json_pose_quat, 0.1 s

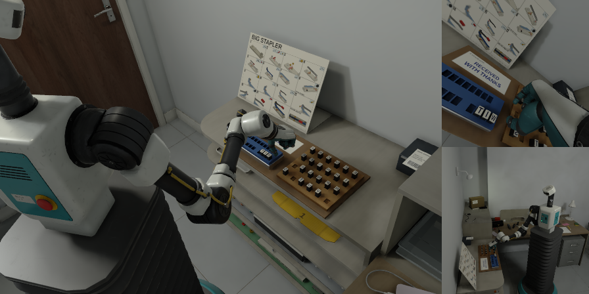R 494 -397 87, 0 0 -100, 80 -60 0, 17, tips 15 25 124, 15 69 125, 6 43 70, -10 41 61, -21 39 56. Base. Camera -411 -565 965, 68 30 -67, 26 -95 -15
{"arm": {"position": [0.494, -0.397, 0.087], "rotation": [0.001, 0.895, 0.447, -0.001], "gripper": 0.017, "thumb": [0.015, 0.025, 0.124], "index": [0.015, 0.069, 0.125], "middle": [0.006, 0.043, 0.070], "ring": [-0.010, 0.041, 0.061], "little": [-0.021, 0.039, 0.056]}, "base": [0.000, 0.000, 0.000]}

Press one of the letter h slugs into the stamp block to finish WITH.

{"arm": {"position": [0.483, -0.452, 0.084], "rotation": [0.001, 0.894, 0.447, -0.001], "middle": [0.006, 0.044, 0.072], "ring": [-0.010, 0.041, 0.063], "little": [-0.021, 0.039, 0.058]}}
